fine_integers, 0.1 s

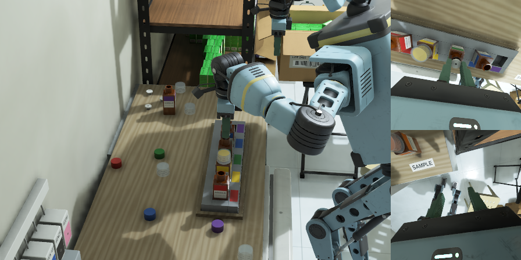R 398 -4 180, -1 0 -100, 50 -86 0, 56. L 275 500 147, 0 1 -100, 50 -87 -1, 21. Base. Camera -514 1706 1102, 50 -67 -55, -80 -59 -1
39816,-375,17994,30326,8172,-95,5615,27509,49959,14691,-30262,-8026,28,2148,0,0,0

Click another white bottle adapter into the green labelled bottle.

39807,-380,17998,30319,8169,-88,5615,27508,49959,14091,-30271,-8023,13,1260,-12,-3,2
